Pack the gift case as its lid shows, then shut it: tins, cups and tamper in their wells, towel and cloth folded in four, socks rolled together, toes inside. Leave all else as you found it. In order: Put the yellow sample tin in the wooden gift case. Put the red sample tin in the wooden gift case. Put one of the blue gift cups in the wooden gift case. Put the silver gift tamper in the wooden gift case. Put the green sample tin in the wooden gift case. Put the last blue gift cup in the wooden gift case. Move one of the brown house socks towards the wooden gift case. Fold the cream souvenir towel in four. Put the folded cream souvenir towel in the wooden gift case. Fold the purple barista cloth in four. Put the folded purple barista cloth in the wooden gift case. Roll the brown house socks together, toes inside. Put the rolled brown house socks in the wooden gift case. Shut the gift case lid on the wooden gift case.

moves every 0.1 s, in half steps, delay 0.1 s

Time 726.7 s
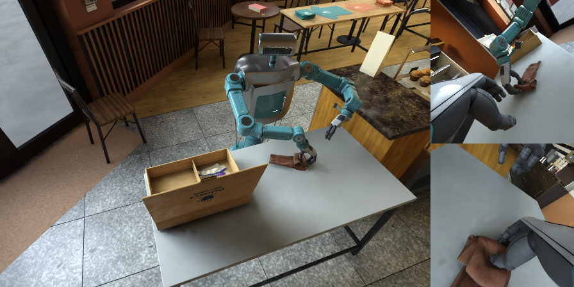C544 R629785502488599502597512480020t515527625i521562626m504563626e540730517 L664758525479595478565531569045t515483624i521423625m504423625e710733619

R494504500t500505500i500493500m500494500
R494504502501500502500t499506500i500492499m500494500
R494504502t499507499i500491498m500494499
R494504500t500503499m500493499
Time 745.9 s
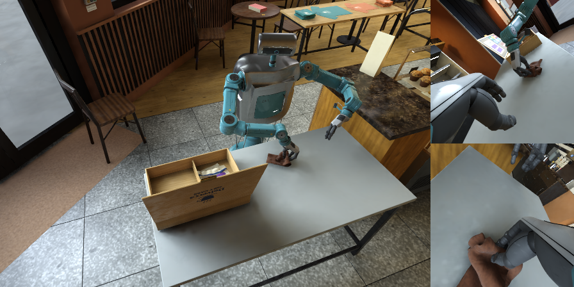C544 R605784507487599503597514480007t515528625i522549625m505552626e516725514 L664758525479595478565531569045t515483624i521423625m504423625e710733618

hold
hold
Rt502525492m500492496
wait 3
R496500502497500486500
R494494500496500474500
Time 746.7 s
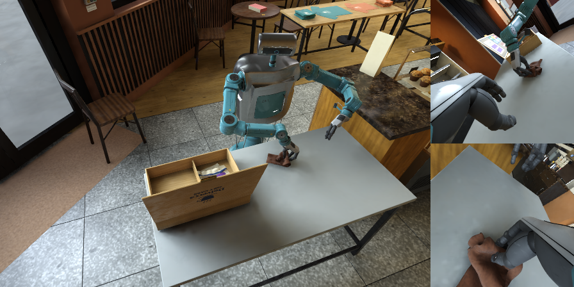C544 R605784507488599502597513480007t515529625i524549625m503551626e516725514 L664758525479595478565531569045t515483624i521423625m504423625e710733619

R494490500494500466500
R498488501494500464500
R502486499493500462500
R504486498493500462500
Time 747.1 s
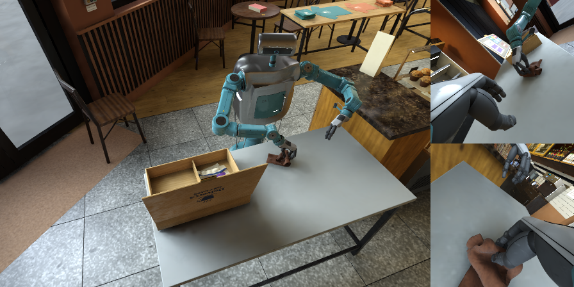C544 R605782507508600498598491480006t515529625i524549625m503551626e505729518 L664758525479595478565531569045t515483624i521423625m504423625e710733618

R506484500490500461500
R506484500491500463500
R507486497493500462500
R509486496493500462500
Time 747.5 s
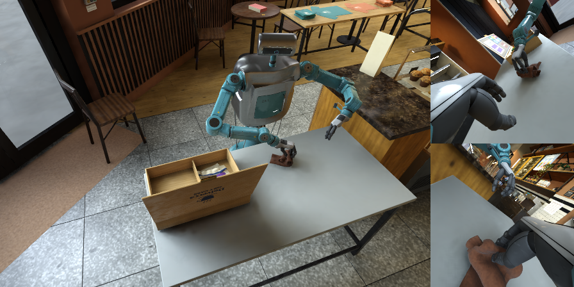C544 R607778507538592492590461482006t515529625i524549625m503552626e497735523 L664758525479595478565531569045t515483624i521423625m504423625e710733619

R507488497494500464500
R507490497493500468500
R507492495493500473500
R505494496494500474500
